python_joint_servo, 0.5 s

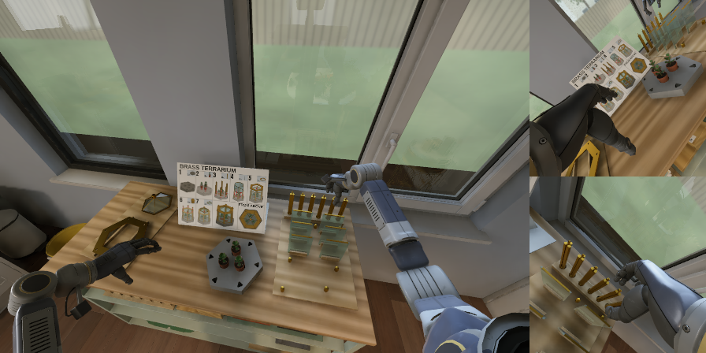R joints 41 49 -47 66 31 -66 6, 641 -332 220, 0 0 -100, 100 -5 0, 52, tips 15 13 124, 24 80 125, 6 80 125, -10 40 66, -21 39 59. L joints 86 23 -51 84 72 -82 -75, 446 353 174, 26 -22 -94, -72 60 -34, 96, tips 15 12 123, 21 -106 124, 4 -106 125, -13 -107 122, -28 -104 102. Torso joints 732. Base. Camera 118 -8 801, 75 -7 -65, -9 -100 0
right.servo_j([0.710, 0.863, -0.812, 1.159, 0.542, -1.150, 0.099])
right.gripper.move(0.052)
right.move_thumb(0.015, 0.013, 0.124)
right.move_index(0.024, 0.080, 0.125)
right.move_middle(0.006, 0.080, 0.125)
right.move_ring(-0.010, 0.040, 0.066)
right.move_little(-0.021, 0.039, 0.059)
left.servo_j([1.500, 0.399, -0.890, 1.459, 1.263, -1.425, -1.307])
left.gripper.move(0.096)
left.move_thumb(0.015, 0.012, 0.123)
left.move_index(0.021, -0.106, 0.124)
left.move_middle(0.004, -0.106, 0.125)
left.move_ring(-0.013, -0.107, 0.122)
left.move_little(-0.028, -0.104, 0.102)
torso.move(0.732)
base.move(0.000, 0.000, 0.000)

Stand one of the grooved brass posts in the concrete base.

right.servo_j([0.703, 0.934, -0.759, 0.943, 0.492, -1.050, 0.156])
right.gripper.move(0.051)
right.move_index(0.024, 0.079, 0.125)
right.move_little(-0.022, 0.039, 0.059)
left.servo_j([1.501, 0.398, -0.890, 1.459, 1.263, -1.425, -1.309])
